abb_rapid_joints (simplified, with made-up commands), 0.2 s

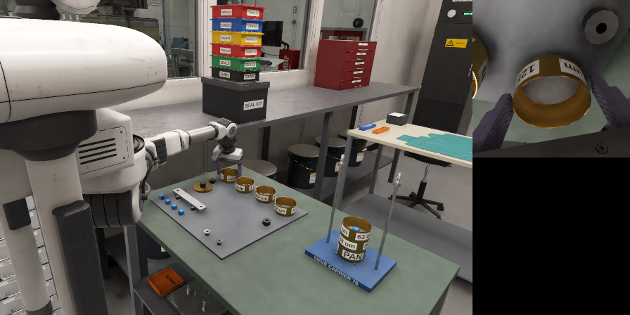R joints -51 83 84 51 105 76 156, 903 322 881, 24 11 -97, -41 91 0, 84. Torso joints 665. Base. Camera 8 -515 1440, 69 62 -37, 68 -73 4
MoveAbsJ [-51.5,82.8,84.3,51.0,105.4,76.0,156.2], v10, fine, tool0;
g_MoveTo 83.8;
Set_torso [665.0];
Set_base [0.0,0.0,0.0];

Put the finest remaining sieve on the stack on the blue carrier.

g_MoveTo 67.9;
